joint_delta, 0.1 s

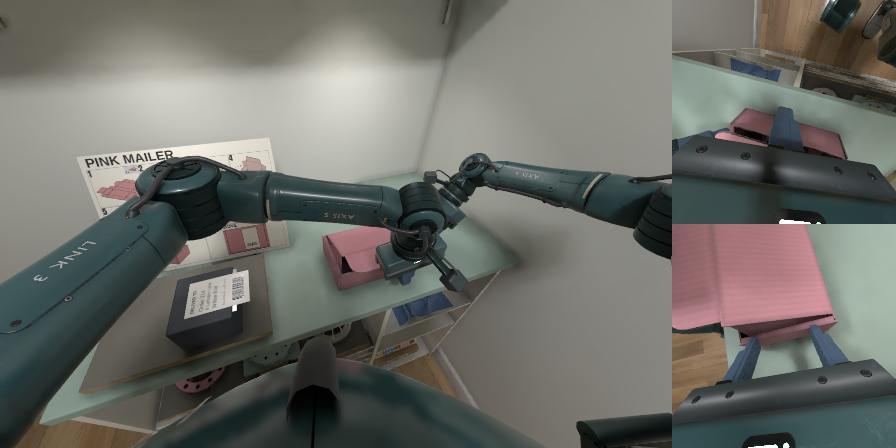R joints 87 47 -105 68 -45 73 -94, 519 -237 71, -15 60 -79, 98 22 -1, 70. L joints 88 -9 -96 87 -99 77 110, 368 -167 93, 12 -15 -98, -22 96 -17, 0. Torso joints 360. Base. Camera 111 -5 494, 73 -5 -68, -7 -100 0

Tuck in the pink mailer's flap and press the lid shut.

R494502496508490481497500 L511506522484524513479503 B500500500
